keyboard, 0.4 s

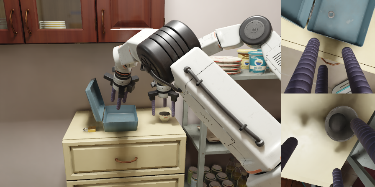R 113 404 1112, 4 97 23, 19 -23 95, 94. L -99 312 975, -18 87 46, 83 -12 55, 42. Camera 475, 0 27 96, 100 1 0

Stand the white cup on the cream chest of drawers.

R> a11 r5 s58 L> s1
